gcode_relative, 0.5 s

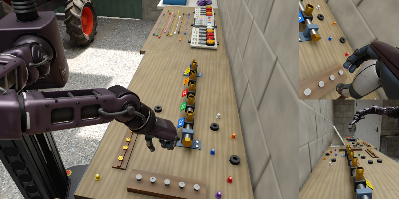R 411 -353 1041, 0 1 -100, 98 19 0, 29, tips 13 18 104, 20 60 105, 5 60 105, -8 34 55, -18 33 50. Base. Camera 330 -749 1495, 10 80 -60, 99 -13 0

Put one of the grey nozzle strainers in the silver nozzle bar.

G91 G1 X74.9 Y-20.6 Z-57.3 A-0.2 B-0.2 C4.9 S28.9
M100 (thumb) -1.0 -4.9 1.3
M100 (index) 1.0 4.1 1.1
M100 (middle) 0.0 2.7 1.1
M100 (ring) 0.2 -0.1 1.1
M100 (little) 0.0 0.1 1.0
